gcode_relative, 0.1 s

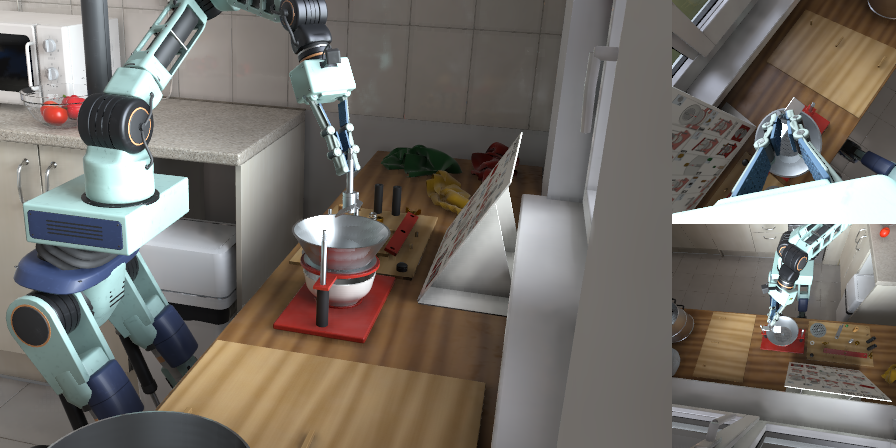R 489 -27 297, 39 -32 -86, -65 -76 -1, 11. Base. Camera 786 -1311 663, -22 91 -34, 97 25 3

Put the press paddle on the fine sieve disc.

G91 G1 X-5.5 Y12.2 Z-14.3 A0.3 B0.1 C0.0 S7.1
